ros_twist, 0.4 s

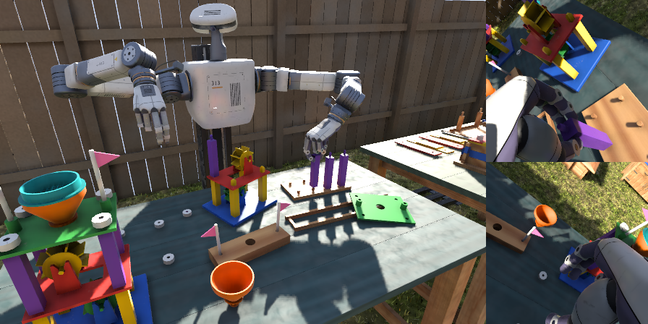R 480 -320 302, 0 0 -100, 100 0 0, 53, tips 15 13 124, 24 80 125, 6 81 126, -10 40 66, -21 39 60. L 500 188 149, 0 1 -100, 11 99 1, 17, tips 15 -30 124, 23 -63 125, 6 -61 125, -10 -41 58, -21 -40 52. Base. Camera 1243 -389 529, -85 34 -40, 39 92 -4

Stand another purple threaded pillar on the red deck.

right_twist: {linear: {x: 0.000, y: 0.000, z: 0.000}, angular: {x: 0.00, y: 0.00, z: 0.00}}
right_gripper: {position: 0.053}
right_thumb: {thumb_x: 0.000, thumb_y: 0.000, thumb_z: 0.000}
right_index: {index_x: 0.000, index_y: 0.000, index_z: 0.000}
right_middle: {middle_x: 0.000, middle_y: 0.000, middle_z: 0.000}
right_ring: {ring_x: 0.000, ring_y: 0.000, ring_z: 0.000}
right_little: {little_x: 0.000, little_y: 0.000, little_z: 0.000}
left_twist: {linear: {x: 0.025, y: -0.145, z: 0.146}, angular: {x: 0.00, y: 0.00, z: 0.17}}
left_gripper: {position: 0.002}
left_thumb: {thumb_x: 0.000, thumb_y: 0.000, thumb_z: 0.000}
left_index: {index_x: 0.000, index_y: 0.000, index_z: 0.000}
left_middle: {middle_x: 0.000, middle_y: 0.000, middle_z: 0.000}
left_ring: {ring_x: -0.001, ring_y: -0.006, ring_z: -0.004}
left_little: {little_x: -0.001, little_y: -0.003, little_z: -0.003}
cmd_vel: {linear: {x: 0.000, y: 0.000}, angular: {z: 0.000}}
